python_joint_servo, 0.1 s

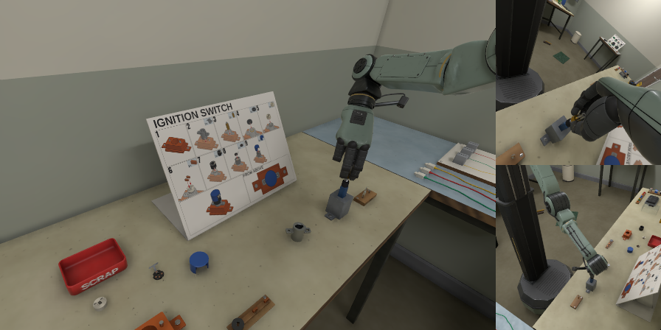R joints 24 44 33 24 -106 -140, 587 -153 141, 0 1 -100, -44 90 1, 9, tips 18 41 148, 30 70 149, 8 70 150, -13 52 67. Torso joints 834. Base. Camera 320 458 508, 63 -58 -52, -65 -76 7
arm.servo_j([0.418, 0.767, 0.576, 0.421, -1.848, -2.436])
arm.gripper.move(0.009)
arm.move_thumb(0.018, 0.041, 0.148)
arm.move_index(0.030, 0.070, 0.149)
arm.move_middle(0.008, 0.070, 0.150)
arm.move_ring(-0.013, 0.052, 0.067)
torso.move(0.834)
base.move(0.000, 0.000, 0.000)

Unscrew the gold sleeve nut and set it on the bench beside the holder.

arm.servo_j([0.443, 0.705, 0.701, 0.483, -1.851, -2.289])
arm.gripper.move(0.000)
arm.move_thumb(0.018, 0.052, 0.145)
arm.move_index(0.030, 0.067, 0.148)
arm.move_middle(0.007, 0.064, 0.148)
arm.move_ring(-0.013, 0.051, 0.067)
